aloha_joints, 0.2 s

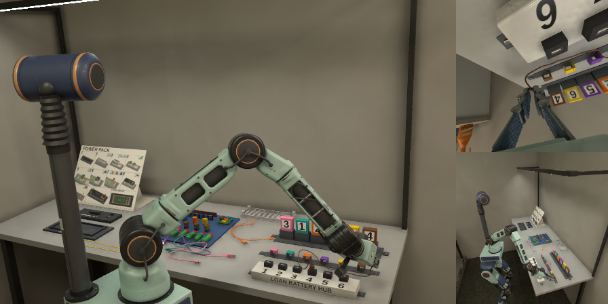R joints 35 50 -15 93 101 43 54, 622 -381 916, 78 1 -62, 0 100 1, 11. Torso joints 360. Base. Camera -633 -887 1644, 73 63 -26, 64 -77 -6
[0.617, 0.870, -0.254, 1.630, 1.755, 0.746, 0.944, 0.08, 0.360, 0.000, 0.000, 0.000]

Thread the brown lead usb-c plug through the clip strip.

[0.631, 0.907, -0.253, 1.580, 1.749, 0.752, 0.949, 0.00, 0.360, 0.000, 0.000, 0.000]
